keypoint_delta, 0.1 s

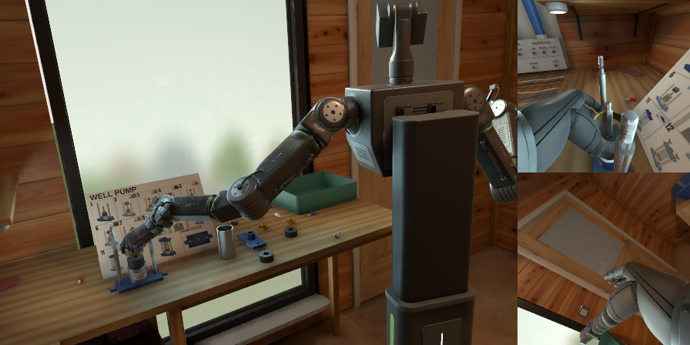R 744 194 1548, -78 -12 61, 59 16 79, 81, tips 13 -10 103, 18 89 104, 3 90 105, -11 90 102, -24 88 86. L -445 531 1171, -38 80 47, 78 -1 63, 37, tips 13 -5 105, 13 -71 106, 5 -38 53, -9 -36 47, -18 -35 43. Base. Camera 656, -2 26 97, 100 8 0

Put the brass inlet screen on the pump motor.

R500500500 L500519500488500491512500510t500487499i501512499m500500501r500500500l500500500 B500500500
